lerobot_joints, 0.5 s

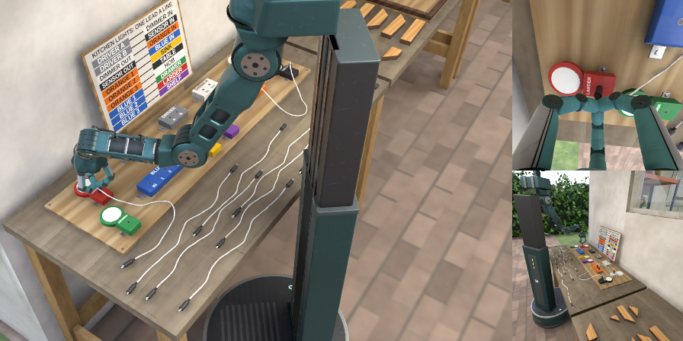R joints 12 23 71 -32 -68 -124, 535 -149 71, 2 -1 -100, -47 88 -1, 0, tips 0 -6 136, 6 4 137, -7 4 137. Torso joints 833. Base. Camera 185 1076 1346, -7 -70 -71, -100 9 1
{"j1.pos": 11.5, "j2.pos": 23.0, "j3.pos": 70.8, "j4.pos": -32.5, "j5.pos": -68.3, "j6.pos": -123.9, "grip.pos": 0, "thumb_x.pos": 0.0, "thumb_y.pos": -5.5, "thumb_z.pos": 135.8, "index_x.pos": 6.2, "index_y.pos": 3.6, "index_z.pos": 137.1, "middle_x.pos": -6.7, "middle_y.pos": 3.9, "middle_z.pos": 137.3, "t1.pos": 833.3, "forward.pos": 0.0, "left.pos": 0.0, "turn_left.pos": 0.0}

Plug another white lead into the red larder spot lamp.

{"j1.pos": 11.8, "j2.pos": 23.6, "j3.pos": 65.9, "j4.pos": -32.9, "j5.pos": -65.4, "j6.pos": -122.1, "grip.pos": 21, "thumb_x.pos": 0.0, "thumb_y.pos": 18.5, "thumb_z.pos": 112.9, "index_x.pos": -23.9, "index_y.pos": -13.5, "index_z.pos": 98.8, "middle_x.pos": 23.1, "middle_y.pos": -13.0, "middle_z.pos": 98.8, "t1.pos": 832.3, "forward.pos": -0.2, "left.pos": 0.0, "turn_left.pos": 0.0}
